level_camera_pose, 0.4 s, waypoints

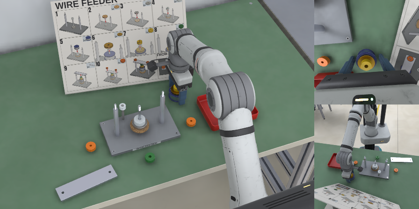R 89 1233 1101, 0 100 0, -35 0 94, 71. Camera 2099, 1 76 65, 100 -2 0
R522808525500600500465500594071

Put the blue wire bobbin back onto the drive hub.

R522808525500600500465500594024
